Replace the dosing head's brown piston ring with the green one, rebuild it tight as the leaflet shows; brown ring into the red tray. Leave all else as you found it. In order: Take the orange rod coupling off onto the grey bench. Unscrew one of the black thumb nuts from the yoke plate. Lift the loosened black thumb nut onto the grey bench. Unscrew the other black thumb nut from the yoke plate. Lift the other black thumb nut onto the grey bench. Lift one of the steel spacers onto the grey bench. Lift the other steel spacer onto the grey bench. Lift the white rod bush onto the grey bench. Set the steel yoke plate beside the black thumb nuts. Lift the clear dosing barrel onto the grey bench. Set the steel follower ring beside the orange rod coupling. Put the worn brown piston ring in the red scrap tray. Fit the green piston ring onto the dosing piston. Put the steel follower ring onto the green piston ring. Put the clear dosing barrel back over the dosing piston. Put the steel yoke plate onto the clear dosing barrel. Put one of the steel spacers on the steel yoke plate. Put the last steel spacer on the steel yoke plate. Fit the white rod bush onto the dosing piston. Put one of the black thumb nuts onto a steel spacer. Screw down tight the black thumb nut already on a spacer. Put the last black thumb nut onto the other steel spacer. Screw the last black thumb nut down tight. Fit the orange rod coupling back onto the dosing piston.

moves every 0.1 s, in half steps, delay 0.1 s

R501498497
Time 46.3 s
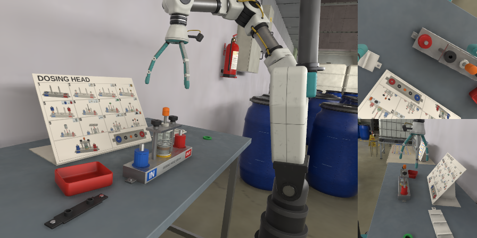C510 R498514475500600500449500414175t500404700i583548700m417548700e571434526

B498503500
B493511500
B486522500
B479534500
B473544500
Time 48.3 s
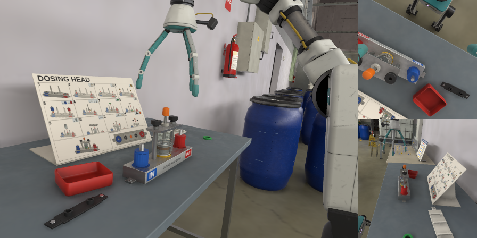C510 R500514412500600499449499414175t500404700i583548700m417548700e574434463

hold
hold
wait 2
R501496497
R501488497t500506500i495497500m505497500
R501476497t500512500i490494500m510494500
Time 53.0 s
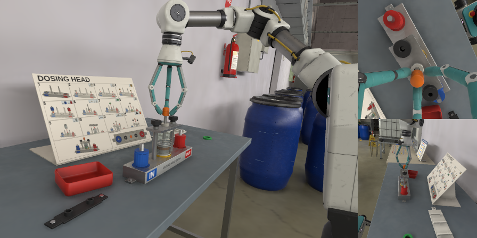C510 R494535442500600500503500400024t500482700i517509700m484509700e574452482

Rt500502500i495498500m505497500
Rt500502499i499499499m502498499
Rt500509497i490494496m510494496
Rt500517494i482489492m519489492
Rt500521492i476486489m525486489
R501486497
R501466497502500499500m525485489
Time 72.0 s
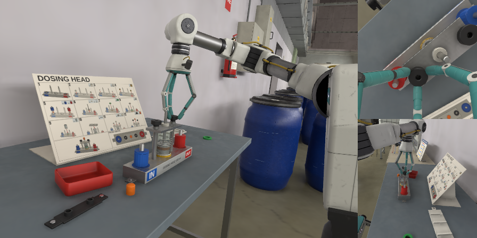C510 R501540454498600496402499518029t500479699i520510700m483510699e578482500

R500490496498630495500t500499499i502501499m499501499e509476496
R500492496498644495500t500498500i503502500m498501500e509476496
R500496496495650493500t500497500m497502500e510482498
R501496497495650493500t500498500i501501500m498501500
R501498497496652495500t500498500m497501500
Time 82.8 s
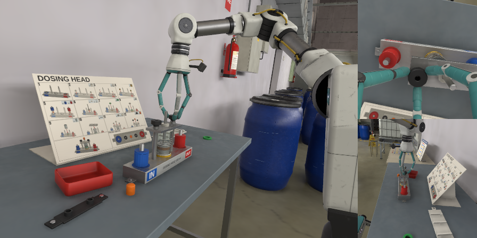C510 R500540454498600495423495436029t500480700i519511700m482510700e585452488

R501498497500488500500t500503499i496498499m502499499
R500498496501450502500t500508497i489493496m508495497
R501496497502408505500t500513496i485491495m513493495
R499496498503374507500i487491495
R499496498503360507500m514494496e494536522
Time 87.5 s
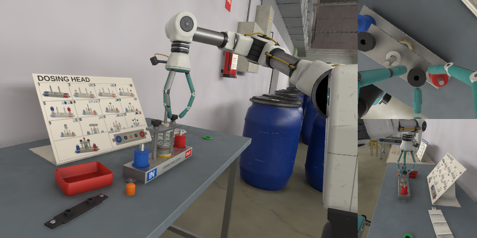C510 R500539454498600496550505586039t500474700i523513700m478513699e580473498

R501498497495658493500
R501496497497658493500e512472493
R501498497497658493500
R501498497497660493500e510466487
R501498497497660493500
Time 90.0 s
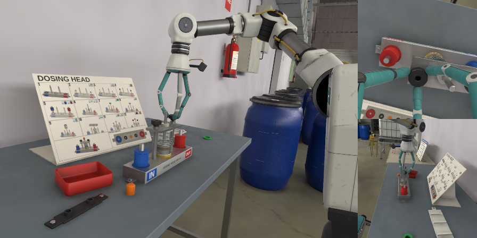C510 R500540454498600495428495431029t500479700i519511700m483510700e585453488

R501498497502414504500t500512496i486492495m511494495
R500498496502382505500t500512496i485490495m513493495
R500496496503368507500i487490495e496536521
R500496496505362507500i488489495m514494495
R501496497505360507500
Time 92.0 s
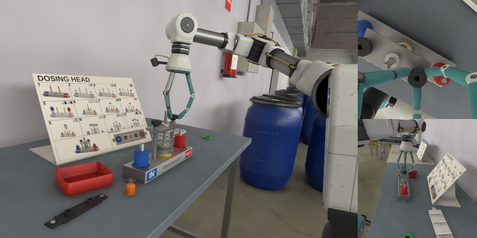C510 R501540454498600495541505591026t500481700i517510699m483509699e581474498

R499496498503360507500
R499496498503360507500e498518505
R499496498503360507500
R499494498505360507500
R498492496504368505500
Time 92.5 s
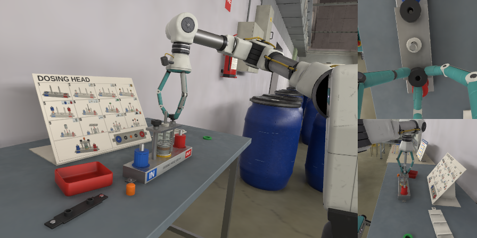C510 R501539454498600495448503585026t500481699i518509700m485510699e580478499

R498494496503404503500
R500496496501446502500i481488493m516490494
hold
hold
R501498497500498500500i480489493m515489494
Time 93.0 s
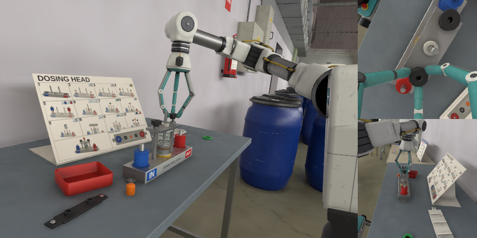C510 R500539454498600495413500549026t500482699i519509700m486511699e579481500

hold
hold
hold
R502478495500504500500
R504460494502516499500
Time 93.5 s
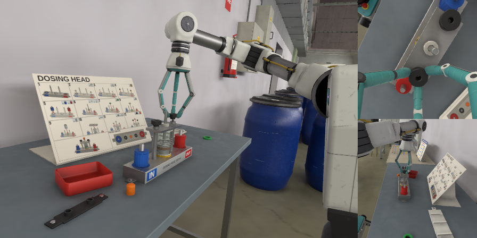C510 R500539454498600495412500548026t500482699i519510700m485510699e578481500

R512456488501552497500e508472494
R522470481500590496500t500510497i485492494m510492496e518468496
R531488476499620494500e521470497
R534502474499634494500i484491494m512491496e522480501
R534510472499640494500t500512497i483489494m515491495e525480502
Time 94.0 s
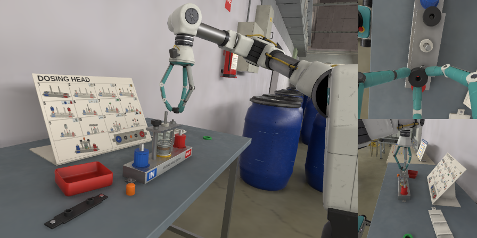C510 R504533452498600496445502583026t500481699i518511699m483509699e580476499

R534516472498642496500t500514496i482488493m517491494
R534524474498642496500i482487493m518490493
R536532473498642496500
R536542473499642494500e521490504
R534550472499642494500i481488493e518486501
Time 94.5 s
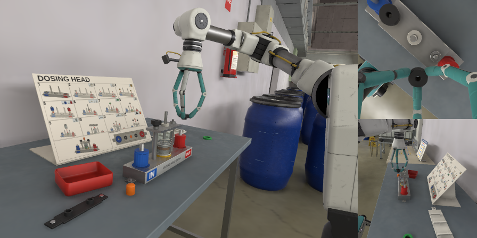C510 R511539446498600497547503588026t500481699i518510699m484509699e585472499

R534554472500642496500
R534556472500642496500
R534560474501642497500
R534568474499642498500e509496500
R533588475501636497500
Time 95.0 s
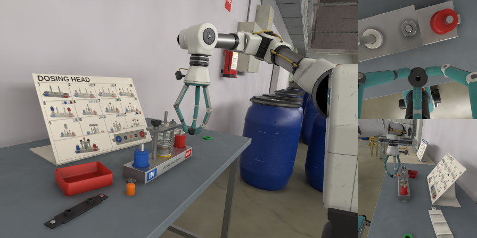C510 R517550442499600499598501520026t500481699i518510699m484509699e586470498

R531606476501626497500
R522614481501592497500
R514608487502554499500e476528504
R508584492
R504558494
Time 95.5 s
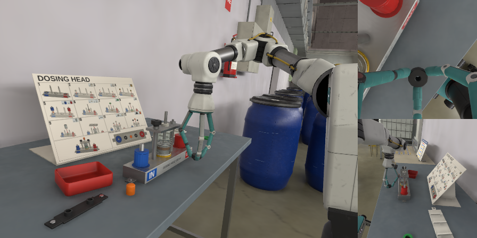C510 R522572439500600500588500453026t500481699i518510699m484509699e582473498

R501532497500502500500
hold
hold
hold
R501498497
hold
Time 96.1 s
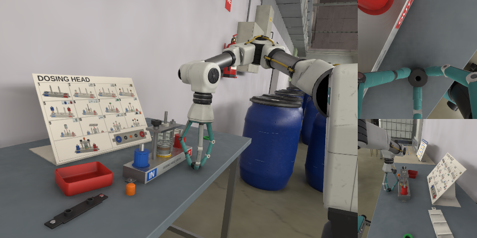C510 R522576439500600500588500452026t500481699i518510699m484509699e581474498

Rt500507498i491494497m509495497
R501498497502498499500t500499500i500500501m500500501
Ri501500500m499500500
R500498496502500499500t500499500i501501500m499501500
R500490496502502499500t500498500i501501499m498501499
R501476497t500497500i502501500
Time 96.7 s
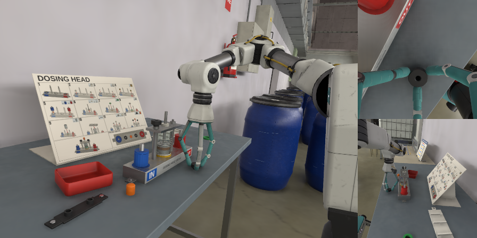C510 R522576439501600500588500453031t500479699i520511700m482511699e580474498

R501448497502502499500t500493500i506503500m494503500
R499414498i504502500m494503500
R496382495502504499500i503502500e530452489
R491358495502510499500e531440482
R475350489504534500500
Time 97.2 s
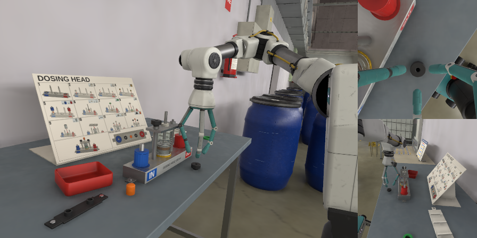C510 R522560439501600501587500450044t500472700i525514700m476514699e584467496

R452358484504568500500
R425376478503600501500
R408396475503622501500e452428431
R399414474503632503500e445432424
R398432473503636503500e440438419
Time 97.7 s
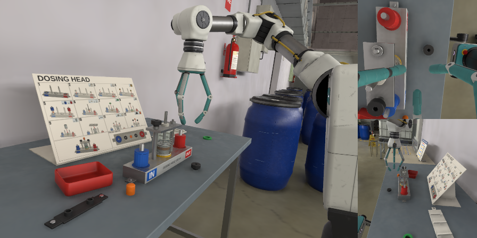C510 R510537436502600502548501413044t500472700i525514700m475514699e581455488

R398452473504638505500
R397474475504638505500
R414504479504616505500
R441540485504580505500
R469558490503544503500
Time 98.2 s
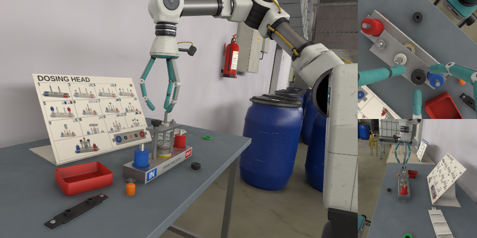C510 R490531431503600503461504408044t500472700i525514700m475514699e568445471

R489558496
R498540496
R501522497
hold
hold
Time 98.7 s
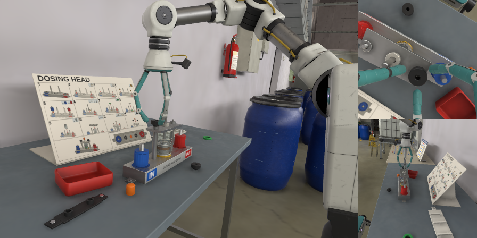C510 R488540431503600504450505414044t500472700i525514700m475514699e563447470

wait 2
Rt500505500i495497500m504498500
hold
Rt500505500i495497500m504498500
Rt500505500i495497500m504498500
Rt500505500i495497500m504498500
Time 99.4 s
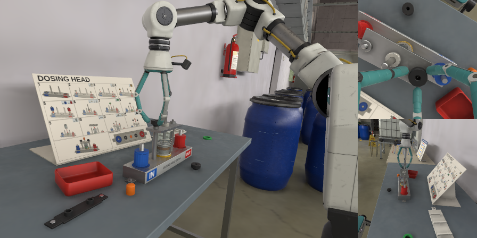C510 R488540431502600504450505414033t500478699i520511700m479512699e563447470

Rt500505500i499500499m504498500
Rt500499500m504498500
Rt500505498i492495497m505497498
Rt500511496i484490495m511493496
Rt500513496i482489494m513492495
R501496497502494499500
R501496497502482499500
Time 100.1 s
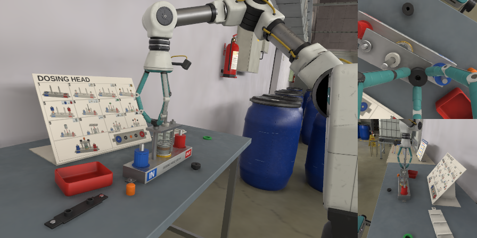C510 R488540431502600504450505414027t500481699i518511699m483509699e563447470

R501496497499454498500i484489495m513494496
R501498497498414496500e495524519
R501498497498382495500
R501498497497362493500i485488494m515495495
R500498496497354493500
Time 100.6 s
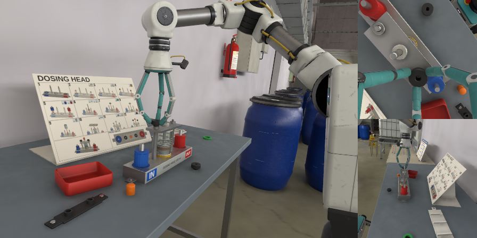C510 R488540431502600505495505400027t500481699i517511700m482509699e562450472

R501498497497352493500
R501498497497350493500e491538524
R501498497497352493500
R501498497497350493500
R501498497497352493500t500512496i483486493m518494494
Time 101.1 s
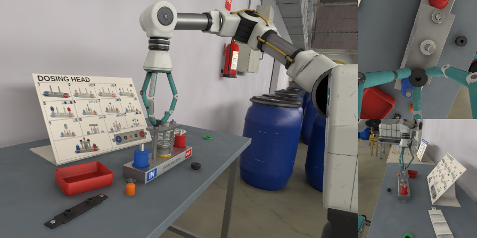C510 R488540431503600504583500443027t500482699i518511700m482509699e560458477

R502498499497350493500t500511497i485488494m516496495e491538519
R502496499497352493500t500512496i483486493m519494494
R502498499497350493500t500514496i481485492m521493493
R502498499497352493500t500515495i479484491m523492492e493532514
R502498499497350493500
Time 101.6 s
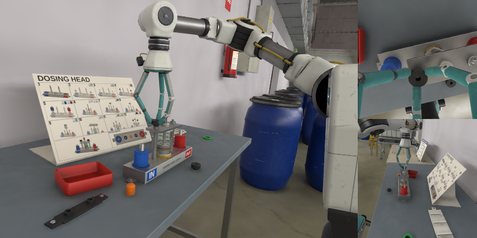C510 R488540431503600504591496541026t500482699i517510700m482509699e558465480

R500498500498352495500
R500498500497350493500
R501498502497352493500e493528510
R500498500497352493500
R498498501497352493500m524493492
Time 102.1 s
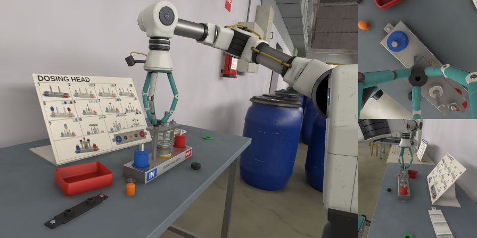C510 R488540431503600504501495600026t500481698i518510700m483509699e556472483

R498498501497350493500e492526506
R498498501497350493500
R497498499498350495500
R497498499497352493500i478487492m523494492e493522503
R497498499497352493500
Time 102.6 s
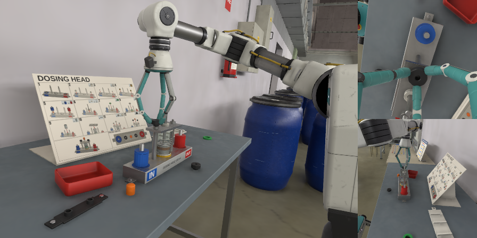C510 R488540431502600504421499561026t500481699i518509700m483509699e555476484

R498498496497352493500
R498498496498376495500
R498498496498418496500
hold
Ri477488492m522493492
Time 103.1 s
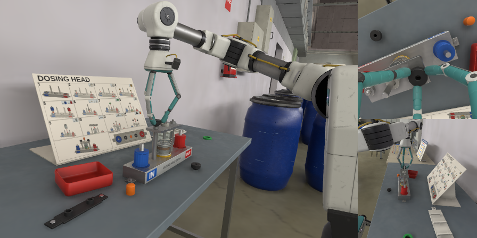C510 R488540431503600504402503482026t500481699i519509700m484509699e554480484

hold
hold
Rt500512497i482491494m517495494
R498496496503512501500t500504499i494497498m506498498
R498492496503554503500t500499500i501500500m499500500e505484498
R500488496504600505500t500499500i501500500m499501500e507476497
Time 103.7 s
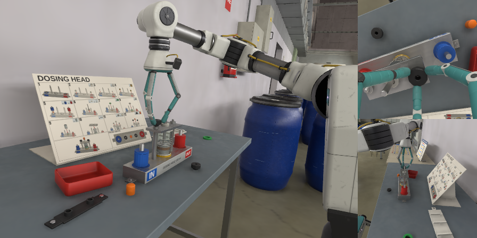C510 R488540431503600504402503481028t500480699i519510700m483509699e553481484

R500488496503636507500t500499500i501501500m498501500e510476498
R501494497503652507500t500499500i502502500m498501500e511478500
R499498498503658507500t500497500i503502500m497502500
R501496497503660507500
R503496497506660508500m498501500
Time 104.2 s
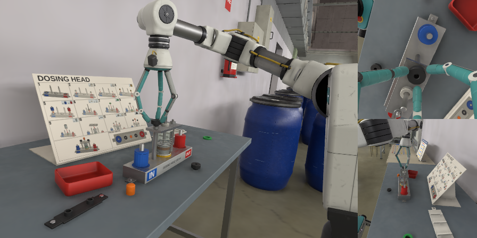C510 R488539431503600504426499568035t500477699i523511700m480511699e554476483

R501498497506660508500t500499500i500501500m498501500e512474497
R501498497505660507500t500499500
R501498497504660509500
R501498497503660507500t500499500e510472493
R501498497504660509500
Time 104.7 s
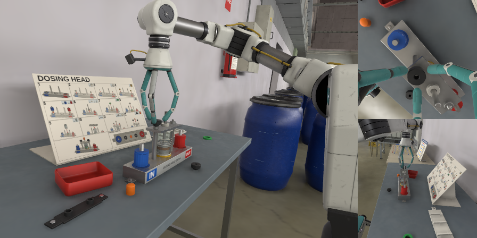C510 R488539431503600505538495592038t500475699i523512700m478513699e556469482

R501498497503660507500
R500498496504660509500e509472490
R501498497503660507500
R501498497505660507500e511464484
R503496497505660507500
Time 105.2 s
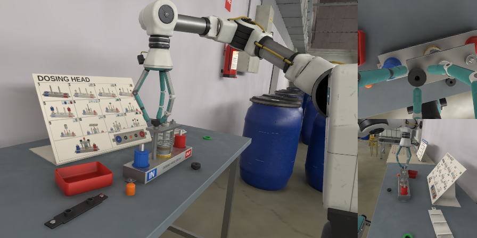C510 R488539431502600504598497519039t500474699i523512700m478513699e558464480

R501498497505660507500
R501498497506660508500
R501498497504660509500e510462478
R501498497504660509500
R500498496503660507500
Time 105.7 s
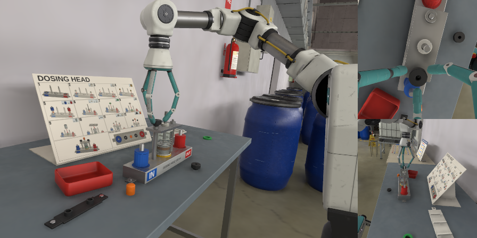C510 R488539431502600505552503415038t500474699i523512700m478513699e561455475

R500502496503660507500
R499508498503652507500e508464473
R501508497502610505500
R501504497502564504500
hold
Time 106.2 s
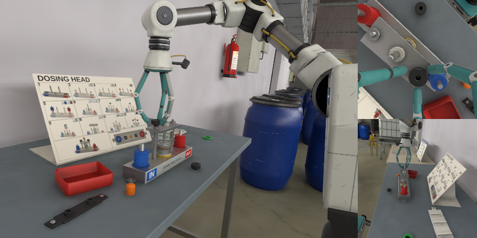C510 R488540431502600505468505405038t500474699i523512700m478513699e562449471

hold
hold
hold
R501498497500498500500t500504500i495498499m504498500
R501498497
R501498497500496500500t500504500i495498500
